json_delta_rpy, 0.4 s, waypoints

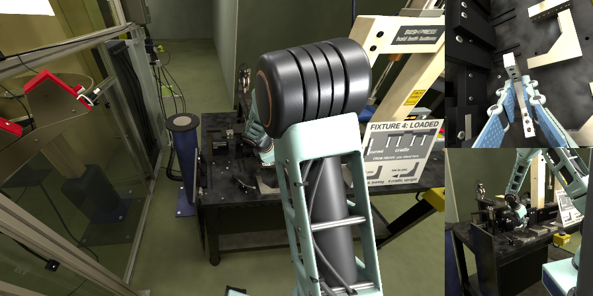R 589 55 76, 47 -40 -79, -86 -41 -30, 13. Base. Camera 2 156 610, 74 19 -65, 25 -97 0

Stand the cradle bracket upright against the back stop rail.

{"arm": {"position": {"x": 0.8, "y": 8.9, "z": -1.2}, "rotation": {"roll": 13.4, "pitch": -1.1, "yaw": -11.5}, "grip": 0.00}, "base": {"forward": 0.0, "left": -0.2, "turn_left": 0.0}}
